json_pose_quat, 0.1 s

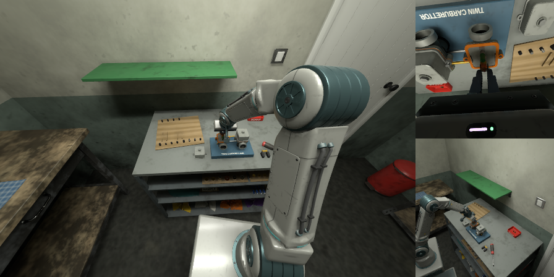R 581 153 137, 48 9 -87, -18 98 0, 10. Camera 3 161 672, 69 9 -72, 13 -99 0
{"arm": {"position": [0.581, 0.153, 0.137], "rotation": [0.251, -0.089, 0.964, 0.025], "gripper": 0.010}}

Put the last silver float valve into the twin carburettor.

{"arm": {"position": [0.581, 0.153, 0.134], "gripper": 0.000}}
